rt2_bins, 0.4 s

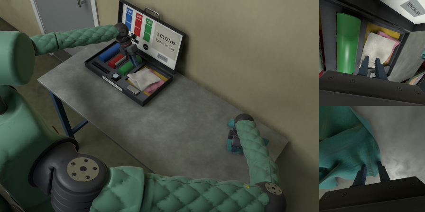R 816 -404 13, 0 0 -100, -90 -43 0, 31. L 862 307 92, 0 -47 -88, 1 -88 47, 18. Base. Camera -34 -569 1317, 49 37 -79, 64 -77 3

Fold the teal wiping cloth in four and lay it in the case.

0 128 127 128 128 127 128 196 128 128 128 128 128 128 213 128 128 128
